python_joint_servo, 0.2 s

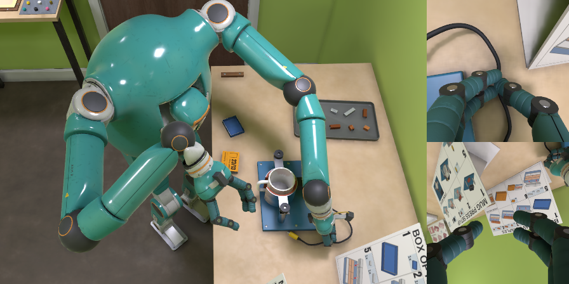R joints 81 61 -30 125 -117 101 149, 510 -171 376, 70 9 -71, -14 99 -1, 36, tips 0 -27 146, 12 26 147, -12 26 147. L joints 87 24 -82 52 -114 63 -1, 664 80 24, 37 7 -92, 54 -82 16, 0, tips 0 4 146, 12 -3 147, -12 -7 148. Torso joints 468. Base. Camera 742 -474 1262, -39 38 -84, 71 70 -2
right.servo_j([1.409, 1.066, -0.526, 2.173, -2.041, 1.764, 2.607])
right.gripper.move(0.036)
right.move_thumb(0.000, -0.027, 0.146)
right.move_index(0.012, 0.026, 0.147)
right.move_middle(-0.012, 0.026, 0.147)
left.servo_j([1.525, 0.419, -1.423, 0.905, -1.997, 1.100, -0.021])
left.gripper.move(0.000)
left.move_thumb(0.000, 0.004, 0.146)
left.move_index(0.012, -0.003, 0.147)
left.move_middle(-0.012, -0.007, 0.148)
torso.move(0.468)
base.move(0.000, 0.000, 0.000)

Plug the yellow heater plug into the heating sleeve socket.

right.move_thumb(0.000, -0.027, 0.145)
right.move_index(0.012, 0.027, 0.147)
left.servo_j([1.522, 0.425, -1.432, 0.916, -2.024, 1.087, 0.017])
left.move_thumb(0.000, -0.006, 0.142)
left.move_index(0.012, 0.005, 0.144)
left.move_middle(-0.012, 0.002, 0.144)
